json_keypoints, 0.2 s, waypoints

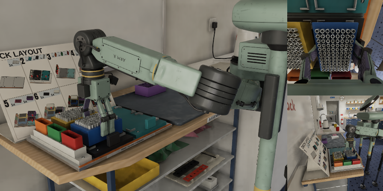R 501 410 63, 0 0 -100, -100 -1 0, 84. Base. Camera -168 905 403, 66 -69 -29, -73 -69 -2
{"arm": {"points": [501.4, 410.4, 182.5, 553.0, 410.9, 62.4, 449.1, 409.9, 62.7]}, "base": [0.0, 0.0, 0.000]}

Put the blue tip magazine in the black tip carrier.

{"arm": {"points": [501.3, 410.5, 175.5, 549.0, 410.9, 55.4, 453.0, 410.0, 55.6]}}
